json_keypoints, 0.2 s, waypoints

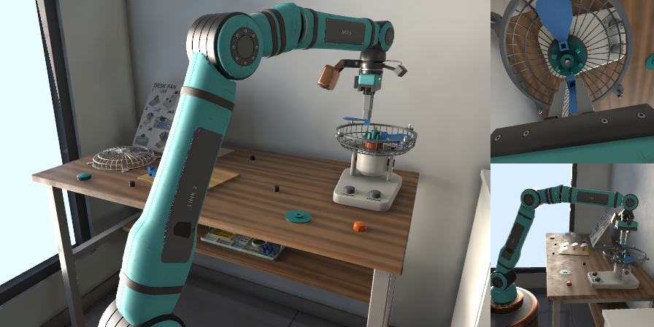R 649 -498 228, -3 1 -100, -94 35 3, 13. Base. Camera -497 -293 441, 94 14 -32, 14 -99 0
{"arm": {"points": [652.2, -498.9, 347.8, 664.3, -504.0, 227.3, 633.1, -492.5, 228.3]}, "base": [0.0, 0.0, 0.000]}

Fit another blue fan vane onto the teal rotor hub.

{"arm": {"points": [655.8, -499.8, 325.8, 659.3, -502.5, 205.4, 640.4, -495.1, 206.4]}, "base": [0.1, 0.1, 0.000]}
